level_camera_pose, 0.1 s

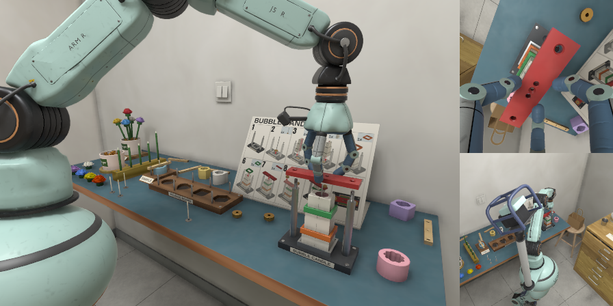R 198 182 511, -1 100 1, 59 0 81, 43, tips 0 -30 146, 25 17 145, -24 17 145. Base. Camera 1174, 0 26 97, 100 2 0
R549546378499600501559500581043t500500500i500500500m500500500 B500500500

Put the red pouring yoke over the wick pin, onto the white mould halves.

R550546378499600501559499581028t500510497i495495498m505493497
